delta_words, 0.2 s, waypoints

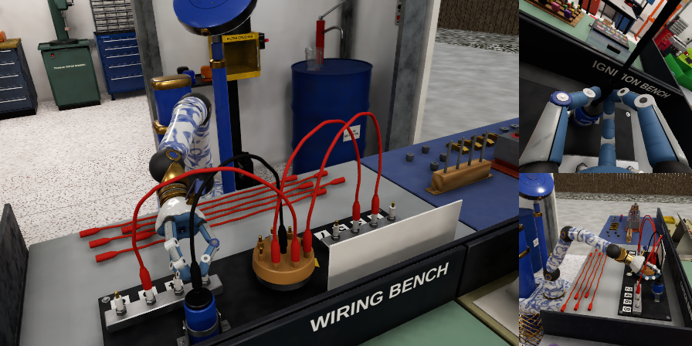R -133 442 515, 30 38 -87, -95 2 -31, 7, tips 0 -15 145, 7 8 144, -3 8 142. Base. Camera 592, -2 45 89, 100 4 0

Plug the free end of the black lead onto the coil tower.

R down 8 tipaway 0 open 3t500523487i477483480m518483482 B500500500
